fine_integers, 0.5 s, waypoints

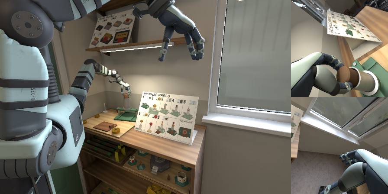R 474 -208 511, 0 0 -100, 100 0 0, 81, tips 13 -10 103, 18 89 104, 3 90 105, -11 90 102. L 382 576 232, 0 0 -100, -90 44 0, 35, tips 12 -14 104, 20 -61 105, 6 -61 106, -9 -37 47. Base. Camera 297 -560 507, 21 94 -26, 97 -23 -5
47393,-20757,51085,-22213,-22201,27,8060,1252,-1034,10330,1776,8897,10428,330,8962,10529,-1056,8989,10218,38185,57595,23211,-16633,26632,-39,3522,1189,-1358,10450,1967,-6135,10520,606,-6144,10564,-891,-3658,4680,0,0,0

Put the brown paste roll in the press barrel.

47377,-20774,51087,-22214,-22204,36,8060,1251,-1032,10330,1776,8897,10428,329,8961,10529,-1056,8988,10219,38219,57578,21505,-16638,26623,-34,2066,1287,-2896,10163,1894,-5437,10433,552,-5307,10327,-890,-3667,4683,8,-4,-1
